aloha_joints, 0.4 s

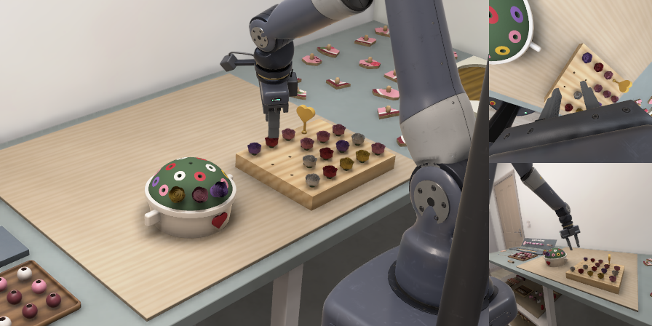R joints 6 34 90 -14 47 -49, 534 -88 157, 15 -20 -97, 77 -59 24, 40. Torso joints 530. Base. Camera -461 935 881, 63 -60 -50, -68 -74 3
[0.101, 0.592, 1.563, -0.247, 0.828, -0.862, 0.36, 0.530, 0.000, 0.000, 0.000]

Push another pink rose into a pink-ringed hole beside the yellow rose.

[0.354, 0.748, 1.377, 0.006, 0.889, -1.070, 0.36, 0.530, 0.000, 0.000, 0.000]
